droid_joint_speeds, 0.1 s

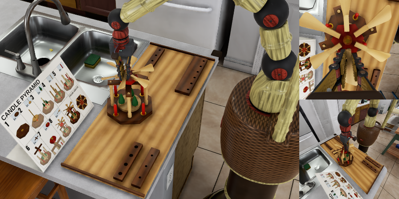R joints -7 19 28 82 -1 53 90, 632 68 254, -4 -2 -100, -99 -12 4, 12. Torso joints 424. Base. Camera 94 1247 1385, 24 -67 -70, -94 -34 0

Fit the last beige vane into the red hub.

[-0.02, -0.06, 0.05, 0.08, -0.03, -0.14, 0.04, 1.00, 0.000, 0.000, 0.000, 0.00]
